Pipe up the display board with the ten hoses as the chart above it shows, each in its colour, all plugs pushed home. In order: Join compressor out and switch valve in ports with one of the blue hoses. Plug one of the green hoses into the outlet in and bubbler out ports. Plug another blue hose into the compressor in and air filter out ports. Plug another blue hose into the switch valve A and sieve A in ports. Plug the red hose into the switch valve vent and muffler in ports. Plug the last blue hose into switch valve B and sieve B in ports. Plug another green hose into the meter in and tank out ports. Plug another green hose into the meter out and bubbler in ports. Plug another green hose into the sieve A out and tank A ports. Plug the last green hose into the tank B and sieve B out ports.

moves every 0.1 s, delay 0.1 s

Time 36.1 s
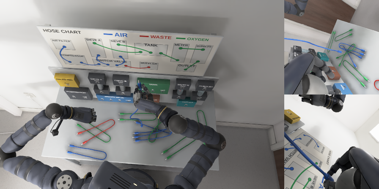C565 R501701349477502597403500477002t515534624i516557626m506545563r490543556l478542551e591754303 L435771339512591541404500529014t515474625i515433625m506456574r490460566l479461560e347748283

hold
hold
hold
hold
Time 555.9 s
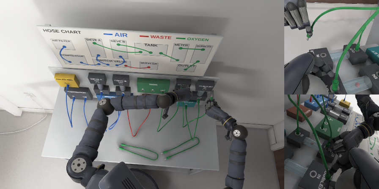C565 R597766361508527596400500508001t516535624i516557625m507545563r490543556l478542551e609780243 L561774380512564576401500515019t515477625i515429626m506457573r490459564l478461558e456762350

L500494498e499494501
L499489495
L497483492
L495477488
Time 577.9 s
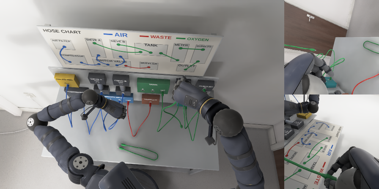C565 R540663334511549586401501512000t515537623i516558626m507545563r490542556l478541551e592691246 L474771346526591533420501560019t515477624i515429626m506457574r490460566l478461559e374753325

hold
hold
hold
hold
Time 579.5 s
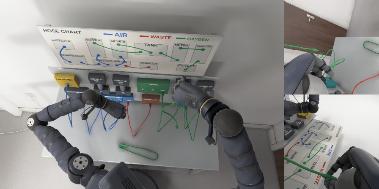C565 R540663334511549586401501512000t515537623i516558626m507545563r490542556l478541551e592691246 L474771346526591533420501560019t515477624i515429626m506457574r490460566l478461559e374753325

hold
hold
hold
hold
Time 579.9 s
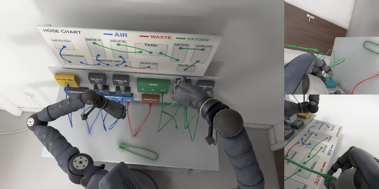C565 R540663334511549586401501512000t515537623i516558626m507545563r490542556l478541551e592691246 L474771346526591533420501560019t515477624i515429626m506457574r490460566l478461559e374753325

hold
hold
hold
hold
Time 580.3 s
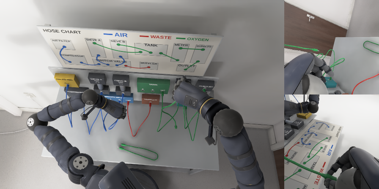C565 R540663334511549586401501512000t515537623i516558626m507545563r490542556l478541551e592691246 L474771346526591533420501560019t515477624i515429626m506457574r490460566l478461559e374753325

hold
hold
hold
L507500499498498501500t500501500i500499500
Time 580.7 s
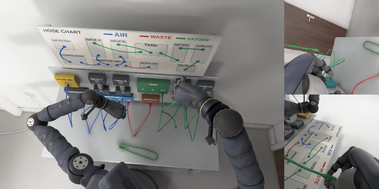C565 R540663334511549586401501512000t515537623i516558626m507545563r490542556l478541551e592691246 L474771346526591533420501560019t515477624i515429626m506457574r490460566l478461559e374753325

L516501499494494503500
L528502499489490505500
L540503499484486507500
L550503500480483508500
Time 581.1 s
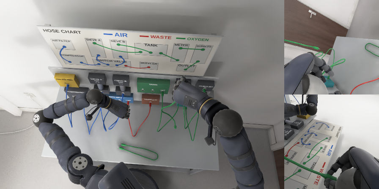C565 R539663333511549586401501512000t515537623i516558626m507545563r490542556l478541551e592691246 L480771345519594526415503553021t515478624i516428626m506457574r490460566l478461559e382756333

L556504499477481507500
L558505498475479505500
L557505498474479502500e546507517
L555505499474480500500e540509511
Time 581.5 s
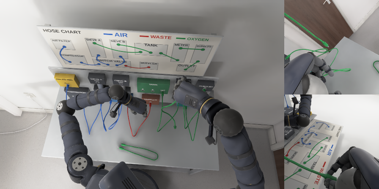C565 R540663334511549586401501512000t515537623i516558626m507545563r490542556l478541551e592691246 L506774343506599492403507522021t515478624i516428626m506457574r490460566l478461559e411761349

L554506499474480498500e537512507
L554508498475481496500e531517503
L552508498476482494500e528519500
L546507495479484493500
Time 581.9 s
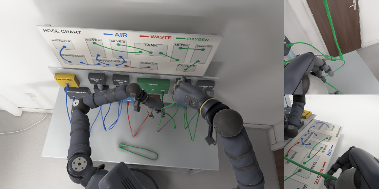C565 R540663334511549586401501512000t515537623i516558626m507545563r490542556l478541551e592691246 L530776341515589458401512491021t515478624i516428626m506457574r490460566l478461559e427767351

L538508492483486493500
L527508488489490494500
L518508484494494496500
L510507483
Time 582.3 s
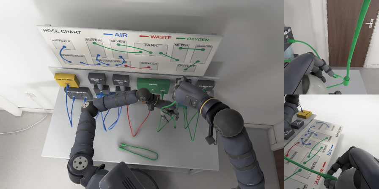C565 R540663334511549586401501512000t515537623i516558626m507545563r490542556l478541551e592691246 L546779337530577443406516471021t515478624i516428626m506457574r490460566l478461559e433774350

L506506485499499499500
L503504489
L502503493
hold
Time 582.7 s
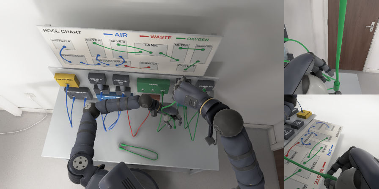C565 R540663334511549586401501512000t515537623i516558626m507545563r490542556l478541551e592691246 L548781331532575443406517469021t515478624i516428626m506457574r490460566l478461559e434775349

hold
L499500500
hold
Lt500496500i500505500
L499500500500500501500t500495500i500506500
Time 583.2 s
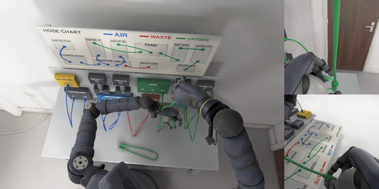C565 R540663334511549586401501512000t515537623i516558626m507545563r490542556l478541551e592691246 L549782330532575443406517469021t515478624i516428626m506457574r490460566l478461559e434775349

L498500500499500503500i500506499
L498500500t500496500i500506499
Lt500496500i500505500
Lt500496500
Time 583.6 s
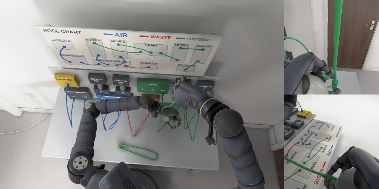C565 R540663334511549586401501512000t515537623i516558626m507545563r490542556l478541551e592691246 L548782330530576442406514469011t515472624i516436625m506457574r490460566l478461559e434774349

Lt500496500i500504500
Lt500496500i500505500
Lt499496500i500505500
Lt500496500i501505500
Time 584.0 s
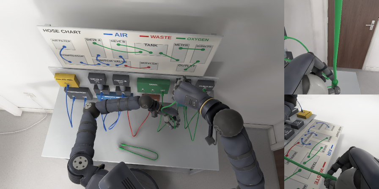C565 R540663334511549586401501512000t515537623i516558626m507545563r490542556l478541551e592691246 L548782330530576442406514469004t515468625i516441626m506457574r490460566l478461559e434775349

Lt501490497i502511496m500500499r500500499
Lt503479491i504521490m500500497r500500497l501499498
Lt504470486i506529484
Li504527486m500500497r500500497l501499497
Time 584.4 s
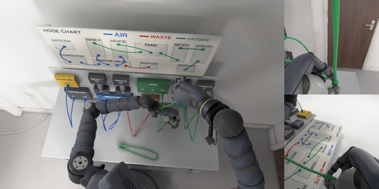C565 R540663334511549586401501512000t515537623i516558626m507545563r490542556l478541551e592691246 L548782330530576442406514469001t515466624i518443625m506457572r490460564l479460558e434775349

Li504528485m500500497r500500497
Li505528486m500500497l500500498
Lm500500497r500500497l500500498
hold
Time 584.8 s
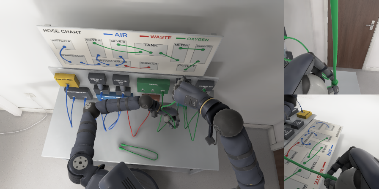C565 R540663334511549586401501512000t515537623i516558626m507545563r490542556l478541551e592691246 L548782330530576442406514469000t513465623i516443625m506456568r490460560l479460555e434775349

Lt506472487m500500497r500499497l500499498
R500501499 L499499500501501500500
R503506497497502501500 L497495500503502501500t507472488m500500497r500499498l500499498
R507512495493505502500 L494488501507503503500
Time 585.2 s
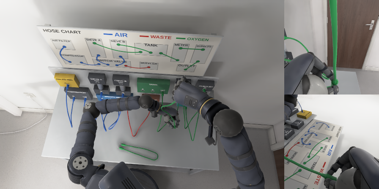C565 R540664333511551585401500513000t515537623i516559626m507545563r490542556l478541551e592691245 L547781331529577443405514471000t514465623i516443625m506456565r490459558l478459552e434774350

R512523490489510502500 L488478502512506505500
R517533486484514503500 L482468503517509506500m500499498r500499499l500499499
R521542482480518506500e509503481 L478460503523511506500e500456509
R525548480477520509500e511506480 L475455503527513506500
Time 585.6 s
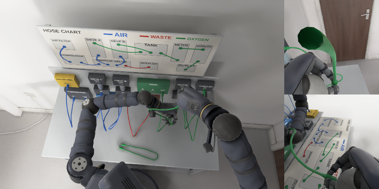C565 R546676329522566572404500529000t515537623i516559626m507545563r490542556l478541551e594692242 L541771332519588457402512482001t514465624i516443625m506456563r490458556l478458551e434765352

R527551479477521511500e514510481 L473454502528514505500
R528552480477521512500e515514483 L472454503528514504500
R529552481478521514500e517517483 L471455503528515502500
R529552481479521516500e519521481 L471455503528515500500
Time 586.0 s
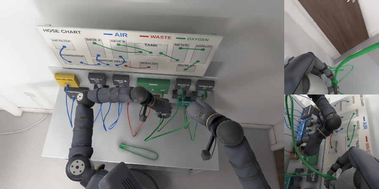C565 R560702317524591533420499560000t515537624i516559626m507545563r490542556l478541551e602698231 L527750335507600500401507510001t515465624i516443625m506455562r490458556l478458551e432742354

R529553480481521517500e520526479 L470456503528515498500
R529552479483521518500e520530477 L470457503528516497500
R527547481486519517500e517530476 L473457502527516495500
R523540484489515515500e513527478 L478455502527515493500
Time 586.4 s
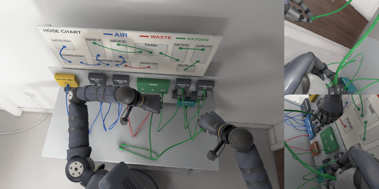C565 R570722309507600506440499580000t515537624i516558626m507545563r490542556l478541551e609707224 L516733338515593534405503532001t515465624i516443625m506455562r490458556l478458551e426734352

R517529489492511511500 L486454502526513491500
R511518493495507507500 L494452502524512489500
R505509497498504504500 L503449502523511487500
R501503499499501501500 L510447501523510486500
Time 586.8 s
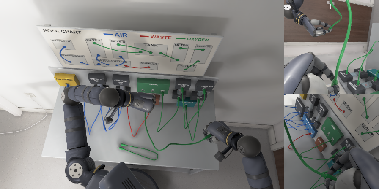C565 R576734304492600496453500588000t515537624i516558626m507545563r490542556l478541551e614718216 L513708340539567563415500552001t515465624i516443625m506455562r490458556l478458551e422726350

L514447500522510485500
L515447500521510485500t507472487r499499499
L514447501521509484500e508493499
L514449501520509483500e508496500
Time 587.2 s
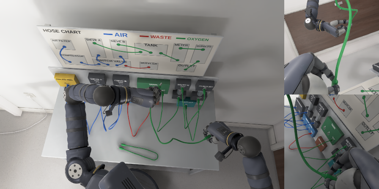C565 R576734304492600495452500588000t515537624i516559626m507545563r490542556l478541551e614718216 L520684340560533572423499564001t518465624i516443625m506455562r490457556l478458551e426722349

L513454502517509483500
L511461502514508485500t502472488i506529485
L508473503510505489500
L506482502507503493500
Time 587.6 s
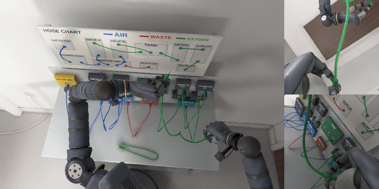C565 R576734304492600496452500588000t516537624i516559626m507545563r490542556l478541551e614717216 L525666341572504569431500572001t520465624i516443625m506455562r489457556l478458551e431722350

L503491500
L500497499501501499500t500473488
hold
hold
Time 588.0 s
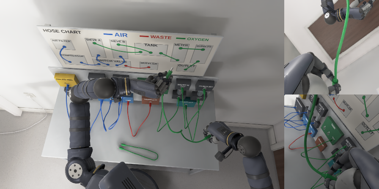C565 R576734304492600496452500588000t516537624i516559626m507545563r490542556l478541551e614717216 L526663341573500568432500573001t519465624i516443625m506455562r489457556l478458551e432722350

hold
Rt503522491i504477490
Rt501508498i501492498
Rt500499500i499501500
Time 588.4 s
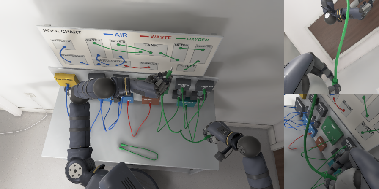C565 R576734304492600495452500588000t516537624i517559626m507545563r490542556l478541551e614717216 L526664341573500568432500573001t519465624i516443625m506455562r489457556l478458551e432722350

Rt500498500i499502500 Lt499473488
Rt499497499i499503499
Rt499491500i499508500m500499503r500499502l500499502
Rt499484501i499514500m500500504r500499504l500499503
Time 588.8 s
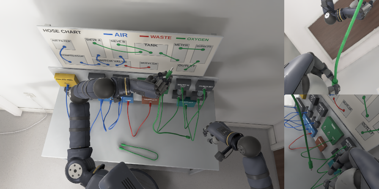C565 R576734304492600496452500588005t516534623i515562625m507545563r490542556l478541551e614717216 L526664341573500568432500573001t517465624i516443625m506455562r489457556l478458551e432722350

Rm500497505r501497505l501498506
Rm499499506r500499506l501500504
Rm499500506l501500502
Rm500501505r500501503l500500502
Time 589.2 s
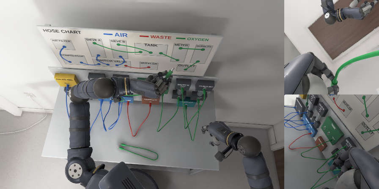C565 R576734304492600496452500588025t515519625i515575626m506543571r490540563l479540556e614717216 L526664341573500568432500573001t514465623i516443625m506455562r489457556l478458551e432722350

Rm500500502r500500502
Rm500500502r500500502l500500502 Lt506473488i506530484
hold
hold
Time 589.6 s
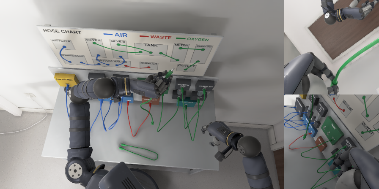C565 R576734304492600495452500588026t515519625i515575626m506543574r490540566l478540559e614717216 L526664341573500568432500573001t514465623i516443625m506455562r489457556l478458551e432722350

R500497500l501499501
R500495500 L500500500
R500491500
R499487500
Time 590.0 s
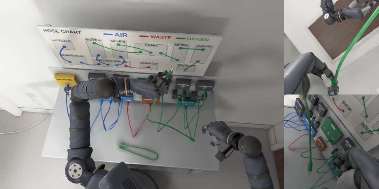C565 R576732304492600495452500588026t515519625i515575626m506543574r490540566l479539560e613717217 L526664341573500568432500573001t514465624i516443625m506455562r489457556l478458551e432722350

R499485499501498499500
R499486498502496497500
R499489497503492495500
R498493495505487493500
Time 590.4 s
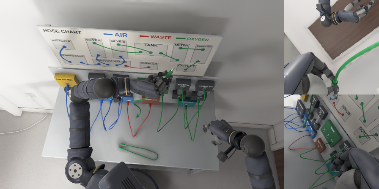C565 R576726303495600497449500586026t515519625i515575626m506543574r490540566l479539560e613715218 L526664341573500568432500573001t514465624i516443625m506455562r489457556l478458551e432722350

R497499493507483491500
R497501491509480490500e501503494
R498502490510479490500
R498502490511479491500 Lt507473488
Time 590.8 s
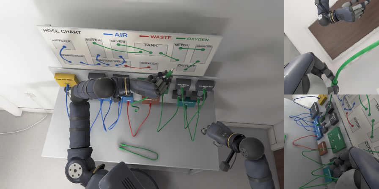C565 R576726301508599509428499569026t515519625i515575626m506543574r490540566l479539560e613715217 L526664341573500568432500573001t514465624i516443625m506455562r489457556l478458551e432722350

R498503490511479492500
R498503490511479492500
R499504491511481494500
R499503492510484496500
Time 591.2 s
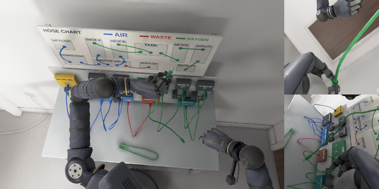C565 R575727297514594532409500541026t515519625i515575626m506543574r490540566l479539560e615722212 L526664341573500568432500573001t517465624i516443625m506455562r489457556l478458551e432722350

R499502494507488497500
R500501497504493498500
R500500499502497499500
R499500500500499500500 Lt503473488
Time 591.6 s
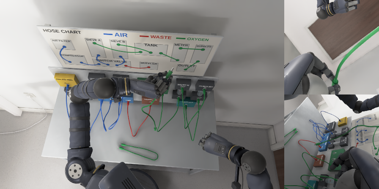C565 R575727296513590541404500529026t515519625i515575626m506543574r490540566l479539560e615724210 L526664341573500568432500573001t517465624i516443625m506455562r489457556l478458551e432722350

hold
R500500500
hold
hold
